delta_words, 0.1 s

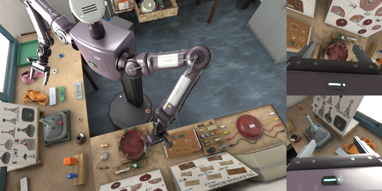R -765 950 565, -35 57 -74, -90 0 43, 110. L 35 970 119, -13 90 -41, -87 -30 -39, 110. Base. Camera 1255, -3 91 42, 100 3 0

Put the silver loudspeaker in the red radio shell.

R right 0 L left 8 up 5 near 1 cw 1 tipright 1 close 40 B500500500
